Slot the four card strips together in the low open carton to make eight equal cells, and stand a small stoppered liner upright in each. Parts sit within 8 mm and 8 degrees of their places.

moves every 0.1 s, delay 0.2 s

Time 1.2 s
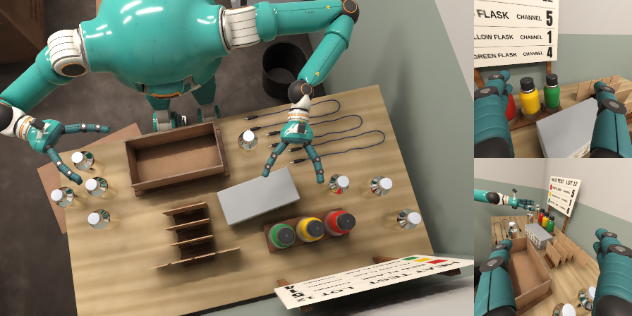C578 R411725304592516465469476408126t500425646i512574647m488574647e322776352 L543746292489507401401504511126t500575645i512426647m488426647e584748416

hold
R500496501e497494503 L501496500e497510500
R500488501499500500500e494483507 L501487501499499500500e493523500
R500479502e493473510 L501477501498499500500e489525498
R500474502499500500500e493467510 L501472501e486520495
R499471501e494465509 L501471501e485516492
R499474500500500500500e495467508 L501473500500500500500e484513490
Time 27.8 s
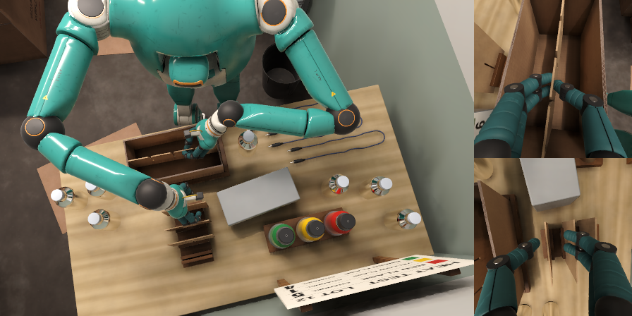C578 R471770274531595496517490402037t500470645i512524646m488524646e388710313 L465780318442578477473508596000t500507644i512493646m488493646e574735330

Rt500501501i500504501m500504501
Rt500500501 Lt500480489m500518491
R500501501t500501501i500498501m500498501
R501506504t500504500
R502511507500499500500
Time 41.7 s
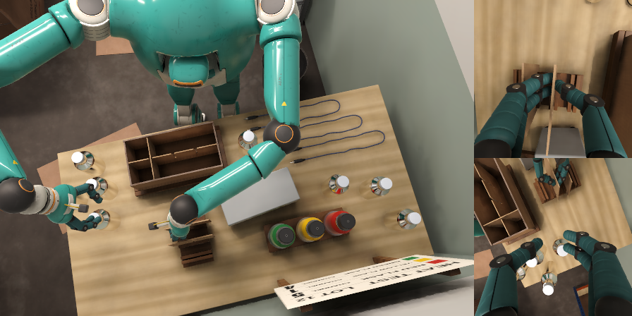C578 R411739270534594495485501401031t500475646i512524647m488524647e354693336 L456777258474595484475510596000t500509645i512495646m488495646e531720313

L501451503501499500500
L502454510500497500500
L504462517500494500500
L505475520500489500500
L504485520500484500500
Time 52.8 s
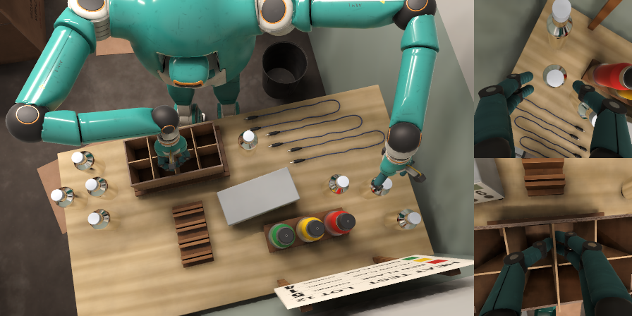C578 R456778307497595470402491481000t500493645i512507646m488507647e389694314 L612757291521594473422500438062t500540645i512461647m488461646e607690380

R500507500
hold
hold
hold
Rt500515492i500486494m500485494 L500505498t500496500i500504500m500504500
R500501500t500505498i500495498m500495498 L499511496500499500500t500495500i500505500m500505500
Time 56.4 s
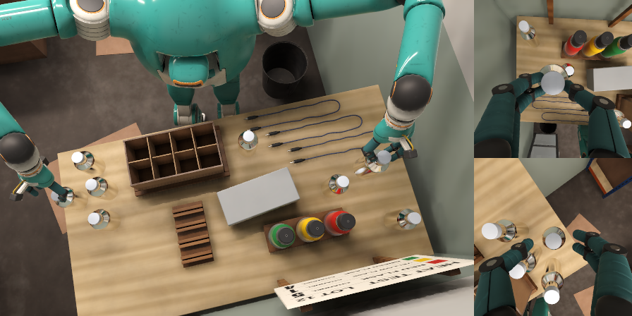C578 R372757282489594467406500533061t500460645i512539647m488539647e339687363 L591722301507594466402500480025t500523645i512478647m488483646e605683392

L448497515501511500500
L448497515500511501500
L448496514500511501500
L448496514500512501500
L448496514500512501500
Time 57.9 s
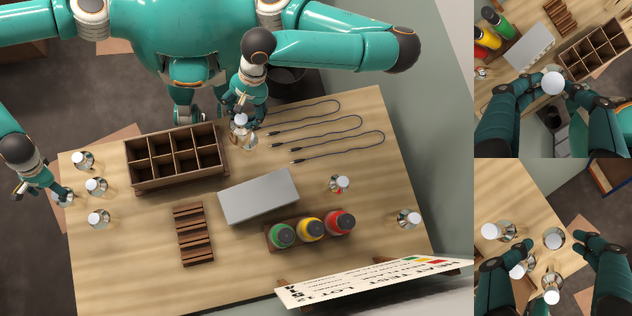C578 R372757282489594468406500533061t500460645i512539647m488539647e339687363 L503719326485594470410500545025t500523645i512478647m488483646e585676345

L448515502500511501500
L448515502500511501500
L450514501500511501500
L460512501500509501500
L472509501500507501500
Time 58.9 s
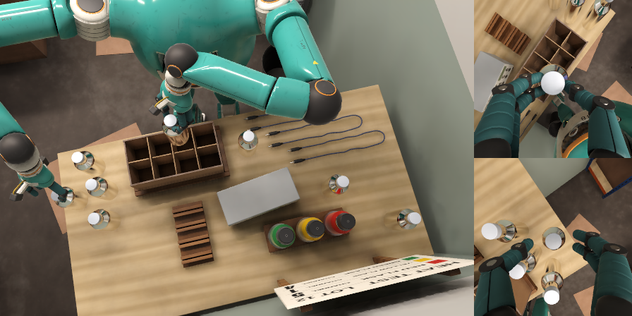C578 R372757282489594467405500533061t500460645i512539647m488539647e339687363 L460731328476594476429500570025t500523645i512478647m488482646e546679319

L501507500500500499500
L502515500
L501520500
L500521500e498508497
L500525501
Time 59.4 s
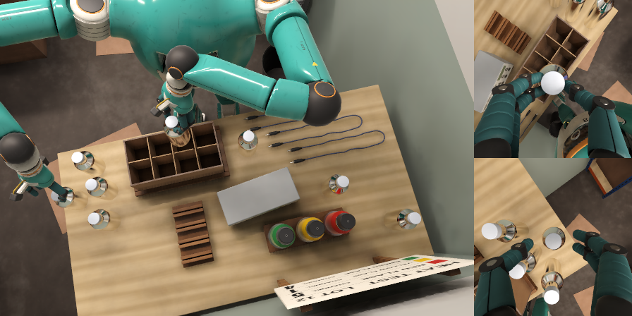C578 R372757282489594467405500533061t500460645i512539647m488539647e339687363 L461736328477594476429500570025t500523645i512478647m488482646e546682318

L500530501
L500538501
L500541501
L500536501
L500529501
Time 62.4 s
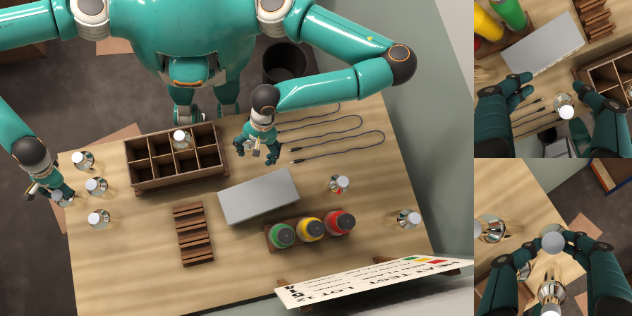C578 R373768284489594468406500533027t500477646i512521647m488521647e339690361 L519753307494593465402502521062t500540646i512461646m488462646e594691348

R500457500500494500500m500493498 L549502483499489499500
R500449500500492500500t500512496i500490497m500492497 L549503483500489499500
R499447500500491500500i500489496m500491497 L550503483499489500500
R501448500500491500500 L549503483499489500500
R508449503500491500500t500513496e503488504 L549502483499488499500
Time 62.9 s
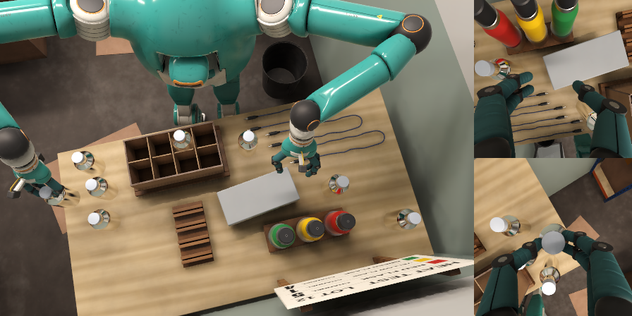C578 R373746283493594466402500522026t500478646i512521647m488520647e338685367 L549754295502593463400501498062t500540646i512461646m488462646e604690368

R517453505501489500500 L550502483499488499500
R530465509501489500500 L549502483499489500500
R542480514500489500500 L549503482499489500500
R548493516500490500500 L549502482499489499500
R549501516500491500500 L549502483499489499500
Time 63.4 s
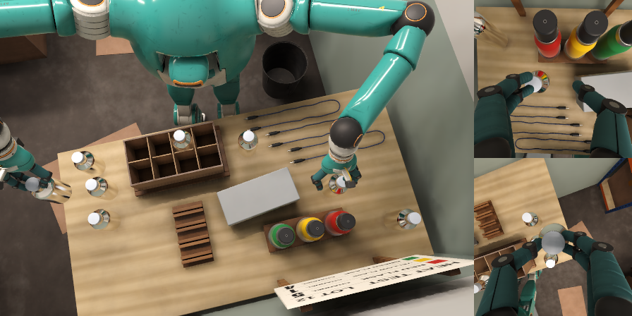C578 R380724286499594466400501505025t500478646i512521647m488520646e339681367 L574755286509592463402501478062t500540646i512461646m488462646e605690372

R550504516500492500500 L549502483499488500500
R550505516500492500500e514491480 L549503483500488500500e499502490
R550505516501491500500e515489479 L549503482500489499500e497502486
R550504517501491499500e518490477 L549502482499489499500
R550504517500491499500e522490475 L549502482499489500500
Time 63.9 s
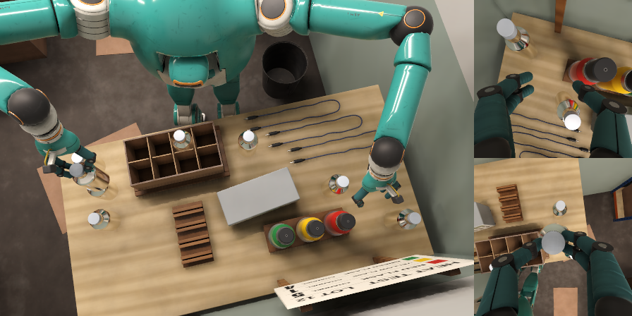C578 R408724295504594465401500487025t500478646i512521647m488520646e345677358 L602757276517592465409500457062t500540646i512461646m488462646e605692370

R550505517500491500500 L547503483499489499500
R549507516500490500500 L537502487499491499500
R546510515500490499500 L526502491499494499500
R534513512500492499500 L513500495499497499500
R521515507500495499500 L504499499
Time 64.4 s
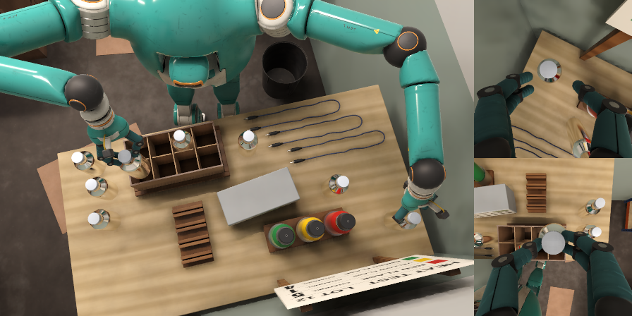C578 R435727304510594467405499470025t500478646i512521647m488520646e358672343 L627758267523592468420500441062t500540646i512461646m488462646e602697359

R509510503
R502503501
hold
hold
hold
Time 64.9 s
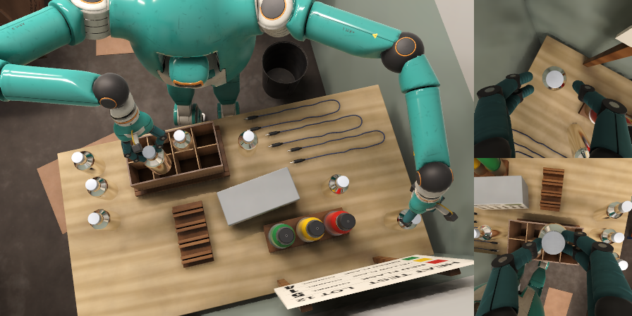C578 R446732307513594468407500462025t500478646i512521647m488520646e365672336 L631757266525591468421500439062t500540646i512461646m488462646e601698357

R501508500501500501500e503499498
R501516500
R501520499
R500522500
R500525500
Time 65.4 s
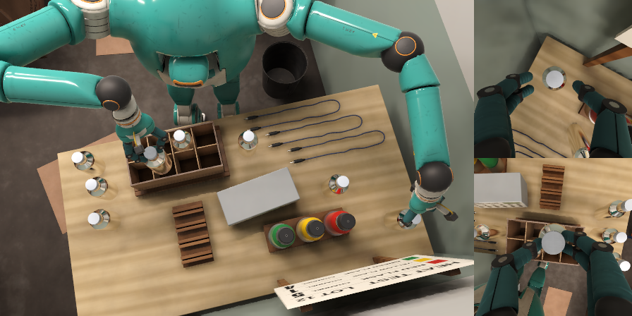C578 R447735307513594469407500462025t500478646i512521647m488520646e366672335 L631757266525591468421500439062t500540646i512461646m488462646e601697357

R500531500
R500538500e505517489
R500542500e506519488
R500537501e505520489
R500529501500500500500e504517491
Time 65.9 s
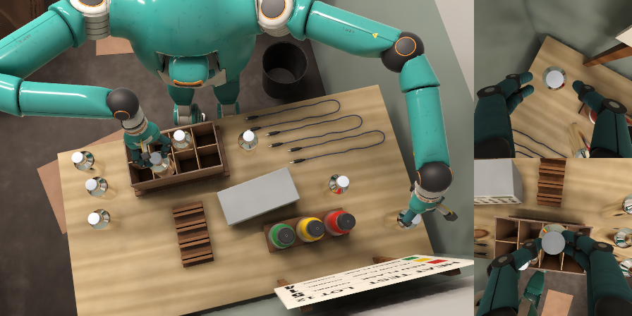C578 R447754307512594469407500462025t500478646i512521647m488520646e367682328 L631758266525591468421500439062t500540646i512461646m488462646e601698357

R500521500e504511494
R500514500
R500506500
hold
hold
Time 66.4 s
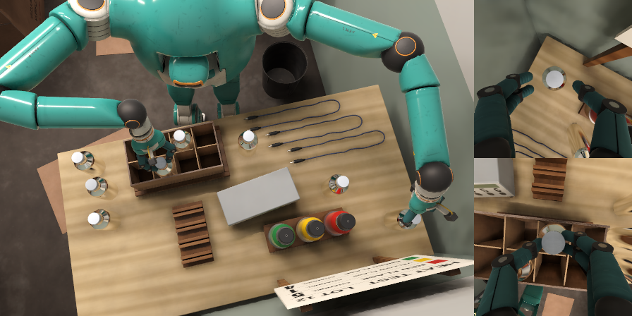C578 R447767307512594469407500463025t500478646i512521647m488520646e369688325 L631757266525591468421500439062t500540646i512461646m488462646e601697357

hold
Rt500506498i500495499m500496499 L500505498t500495500i500505500m500505500
R499500500t500499500i500499500m500499500 L500511496
Rt500498500i500501500m500502500 L500515496t500495500i500505500
R500497500500501500500t500498500i500503500m500503500 L500516498t500495500i500505500m500505500
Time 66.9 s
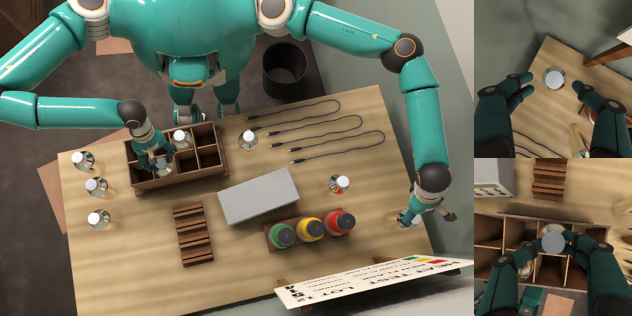C578 R447767307513594469407500462027t500477646i512521647m488520647e369688325 L631760265525591468421500439055t500537646i512464646m488465646e601699356

R500486500500503500500t500497500i500504500m500504500 L500515499t500495500i500505500m500505500
R497474499501506500500t500493500i500508500m500508500 L500513500t500495500i500505500
R488467496501510500500t500485500i500515500m500516500 L500509500t500495500i500505500m500505500
R478466492502513500500 L500506500t500495500i500505500m500504500
R468477489502513501500 Lt500495500i500504500m500504500
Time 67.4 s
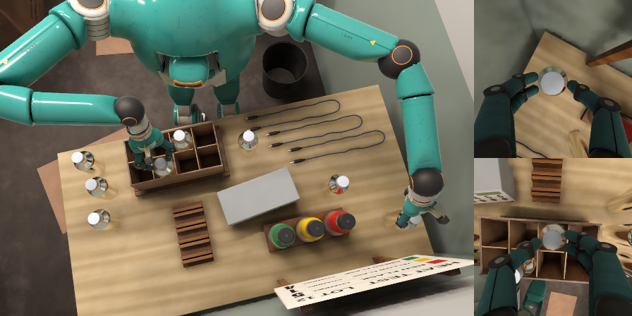C578 R445759307510594469405500469039t500471646i512527647m488526647e368685327 L631767264525591468421500438044t500531646i512470646m488470646e600701355

R460490486501512501500 Lt500495500i500504500m500504500
R456501484501512500500e473502525 Lt500495500i500504500m500504500
R455506484502511500500e475503525 Lt500495500i500504500m500504500
R456507485501510500500 L500500500t500495500i500504500m500504500
R456508485501509501500 Lt500500499i500499500m500504500
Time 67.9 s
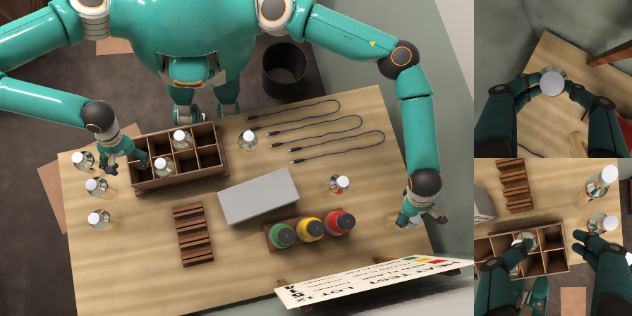C578 R423752299503596470400501494061t500460646i512539647m488538647e353682342 L631768264525591468421500439030t500523646i512476646m488476646e600702355

R457509485501509501500 Lm500504501
R459507485501510500500 L500500500t500496499i500502500m500501500
R466506488501508500500 L500496500t500490498i500506499m500503499
R475505491500505501500 L500491500
R487502495500503501500 L501480502500502500500t500491497i500507498m500505498
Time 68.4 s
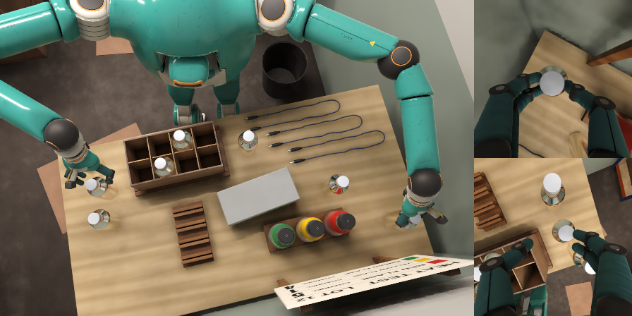C578 R401756292498596472401501511061t500460646i512539647m488538647e345685351 L631768264525591468421500438028t500523645i512476647m488479647e600702355

L501469504500505500500i500508498m500506498
L502457505500507501500t500491497i500509498m500507498
L502450506501508501500t500490496i500510497m500508497
L499447506500509500500t500489496i500511497
L495448507500510500500t500488496m500509497
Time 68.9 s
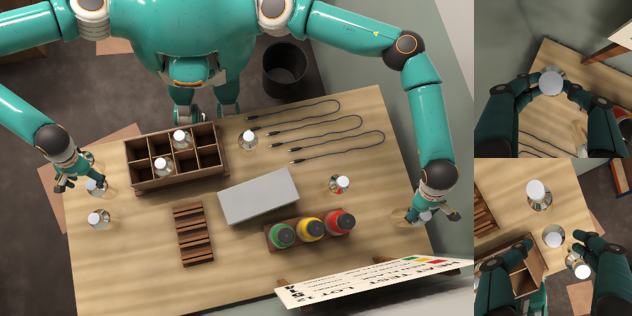C578 R397757290496596473401500514061t500460646i512539647m488538647e343686353 L631752266522591466416499445026t500520645i512476647m488479647e601697358

L485453510500511500500
L473460513500511500500m500508498
L463471515500510500500
L455480515501510500500
L452487515501510501500
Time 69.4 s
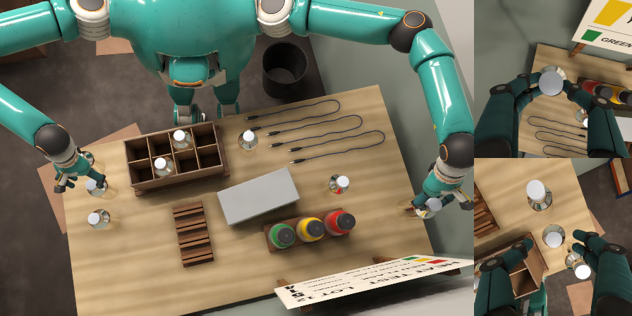C578 R397757290496596473401500514061t500460646i512539647m488538647e343686353 L622727272515591462407500463026t500520645i512476647m488479646e602689366

L451490515500509501500
L450491516500509501500
L450491516500509501500
L450491515500509501500
L450491514500509500500
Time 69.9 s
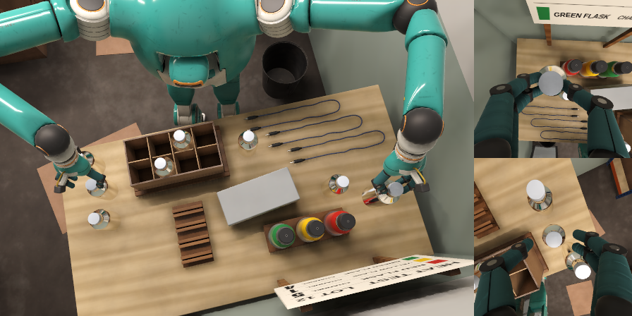C578 R397757290496596473401500514061t500460646i512539647m488538647e343686353 L595720281508591460402500481026t500520645i512476647m488479646e604686375

L451491515501509500500e498495499
L450491515501509501500e497493497
L450490515500509501500
L451491515500509501500
L451491515500509501500
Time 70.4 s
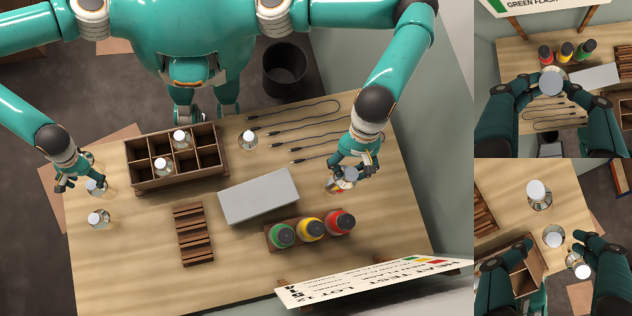C578 R397757290496596473401500514061t500460646i512539647m488538647e343686353 L567715290501591459400500498026t500520645i512476647m488479646e604683376

L451490515500509501500
L450490515500509500500
L450491514501510500500
L450493514501510501500
L450495514500509501500e483489474
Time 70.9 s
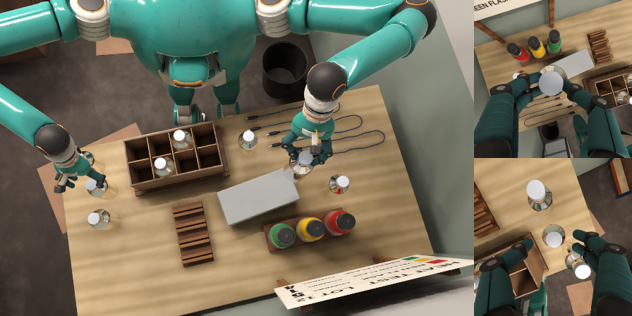C578 R397757290496596473401500514061t500460646i512539647m488538647e343686353 L540710299494591460401501515026t500520645i512476647m488479646e600680367

L449499512500509501500e480489472
Re500497501 L449504510500510501500e478491470
L450512508500510501500e476496467
L450514506499510501500e473495469
R500502501500500500500 L451521504501510500500
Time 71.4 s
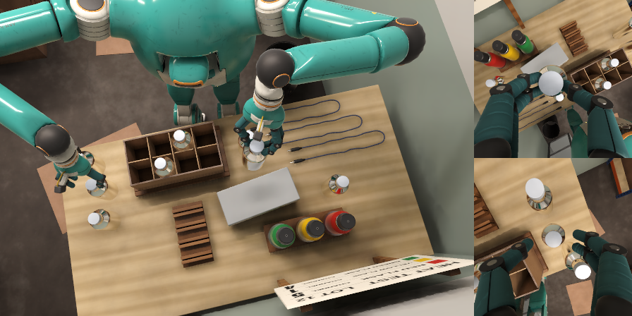C578 R397756290496596472401500514061t500460646i512539647m488538647e344685354 L509711307486591462406500535026t500520645i512476647m488479646e587674348

L452520504500510501500
L453523504500509501500
L453522504500509501500
L453522503500509501500t500489496i500511496m500508497e463506473
L455521503500509501500e462505477
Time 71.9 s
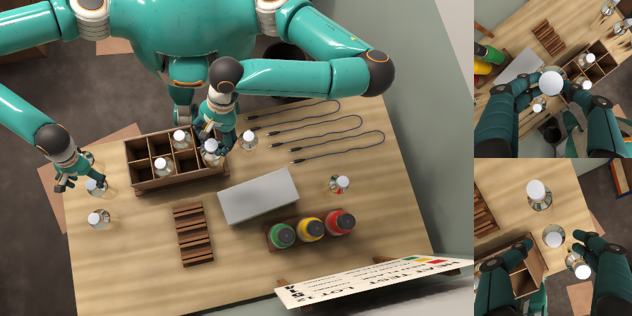C578 R397757290496596472401500514061t500460646i512539647m488538647e344685353 L482723309480592466414500551026t500520645i512476647m488479646e568676330

L463516503499507501500
L475511502499505501500
L488505501
L497502501500501500500
hold
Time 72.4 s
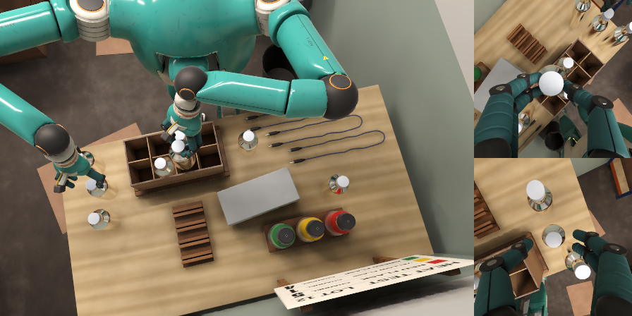C578 R397757290496596472401500514061t500460646i512539647m488538647e343685354 L465731311476591468420500560026t500520645i512476646m488480646e554678322

hold
hold
L498507500501500499500
L497515501502500497500
L497520501502500498500
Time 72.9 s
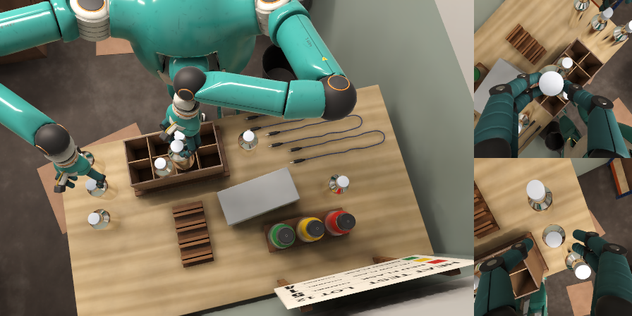C578 R397757290496596472401500514061t500460646i512539647m488538647e343685354 L464731311476591468420500560026t500520645i512476646m488480646e553679322

L499521501
L500525501
L500530501
L500538501e497519494
L500542501e496522494
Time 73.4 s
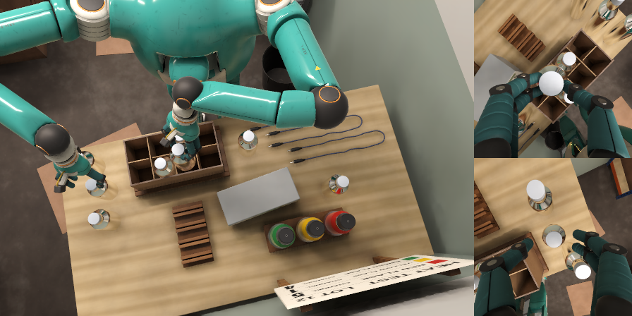C578 R397757290496596472401500514061t500460646i512539647m488538647e343685354 L464744311478593470420501560026t500520645i512476646m488480646e551684319

L500538501e497522494
L500531501
L500521500
L499514501
L500507501
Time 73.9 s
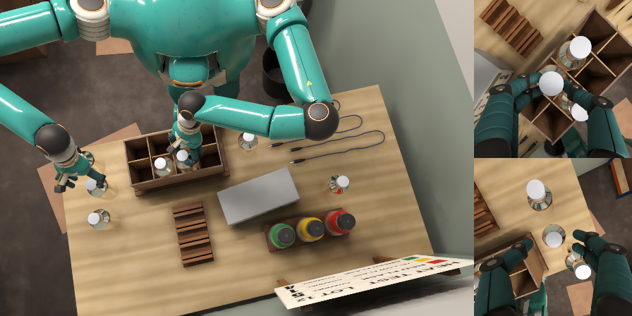C578 R397757290496596472401500514061t500460646i512539647m488538647e343685353 L464764311478593470420501560026t500520645i512476646m488480646e549696315

hold
hold
hold
R500506501t500504500i500496500m500496500 Lt500492498i500508498m500506498
R500512503t500505500i500495500m500495500 L500499499t500497499i500503499m500502499
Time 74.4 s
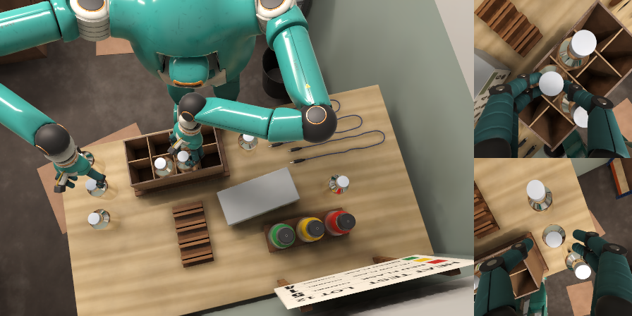C578 R397757290496596472401500514061t500460646i512539647m488538647e343685354 L464767311478593470420501560026t500520645i512476646m488480646e548699315

R500516503t500505500i500495500m500495500 L500498499t500501500i500499500m500499500
R500518502t500505500i500494500m500495500 L500495500t500502500i500498500m500498500
R500518501t500505500i500494500m500495500 L502484500500496500500t500503500i500497500m500497500
R500516500t500505500i500494500m500495500 L507473499501492500500t500504500i500496500m500496500
R500510500t500506500i500494500m500495500 L520470497501488500500t500513499i500488500m500488500
